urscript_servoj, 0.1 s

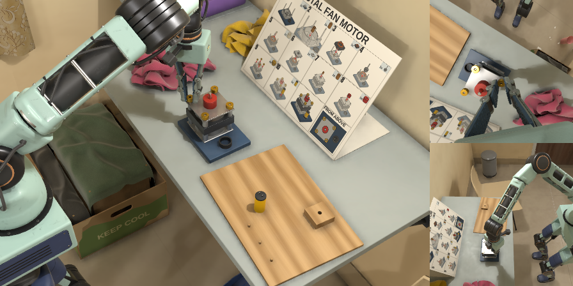R joints 21 53 55 96 -50 59 -169, 536 147 123, 0 1 -100, -64 77 0, 17. Torso joints 410. Base. Camera -60 -761 1092, 41 55 -73, 80 -59 0
servoj([0.3701, 0.9332, 0.9675, 1.6731, -0.8788, 1.0229, -2.9410])
rq_move(223)
set_torso([0.410])
set_base([0.000, 0.000, 0.0000])

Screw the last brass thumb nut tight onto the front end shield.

servoj([0.3579, 0.9213, 0.9449, 1.6740, -0.8602, 1.0087, -2.8464])
rq_move(255)
